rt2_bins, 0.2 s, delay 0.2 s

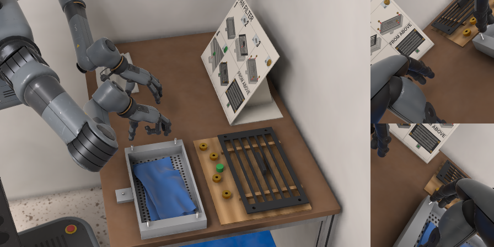R 402 -195 103, 1 1 -100, 99 -16 1, 92, tips 17 -7 123, 29 101 125, 6 101 125, -13 40 67. L 447 -29 102, 4 0 -100, -93 36 -3, 92, tips 17 7 124, 29 -100 124, 6 -101 125, -17 -101 121. Base. Camera -52 -1447 1307, 32 68 -66, 90 -43 -1

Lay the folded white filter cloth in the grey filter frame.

0 130 154 127 128 128 128 11 128 128 128 128 128 128 128 128 128 128 128 128 130 154 128 128 128 128 12 128 128 128 128 128 128 128 128 128 128 128 128 128 128 128
